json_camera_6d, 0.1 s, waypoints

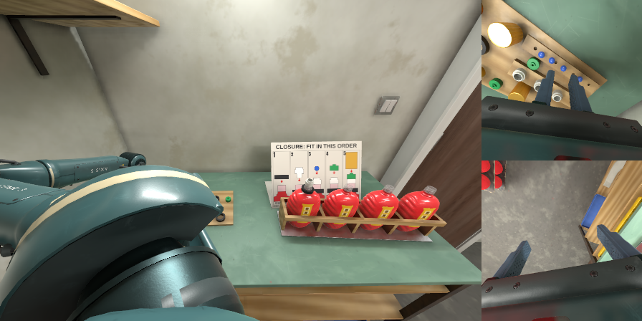R 455 281 10, 0 84 54, -56 -45 70, 110. L -349 182 630, 0 85 53, -91 23 -36, 25. Base. Head 56 32. Camera 585, 0 -84 -54
{"right": {"position": [0.455, 0.281, 0.010], "rotation": [-0.830, 0.299, -0.471, -0.558, -0.445, 0.700], "gripper": 0.110}, "left": {"position": [-0.349, 0.182, 0.630], "rotation": [0.424, 0.483, -0.767, -0.906, 0.229, -0.356], "gripper": 0.025}, "base": [0.000, 0.000, 0.000], "head": [0.977, 0.566]}

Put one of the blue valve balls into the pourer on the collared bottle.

{"right": {"position": [0.455, 0.281, 0.010], "rotation": [-0.830, 0.300, -0.471, -0.558, -0.445, 0.700], "gripper": 0.110}, "left": {"position": [-0.402, 0.196, 0.639], "rotation": [0.420, 0.487, -0.766, -0.907, 0.224, -0.355], "gripper": 0.025}, "base": [0.000, 0.000, 0.000], "head": [0.968, 0.568]}
